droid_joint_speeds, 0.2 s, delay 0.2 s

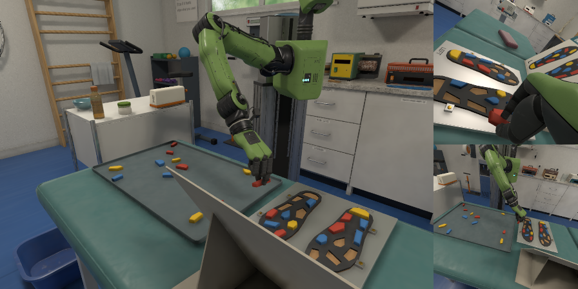R joints -44 122 98 4 116, 527 -403 96, 5 8 -100, 98 19 6, 2, tips 16 34 124, 16 58 125, 7 45 63, -10 43 56. Torso joints 532. Base. Camera 1116 -694 452, -90 25 -36, 28 96 -2

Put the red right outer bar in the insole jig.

[0.00, 0.00, 0.00, 0.00, 0.00, 1.00, 0.000, 0.000, 0.000, 0.000, 0.000, 0.000, 0.000, 0.000, 0.000, 0.000, 0.000, 0.000, 0.000, 0.000, 0.000, 0.17]
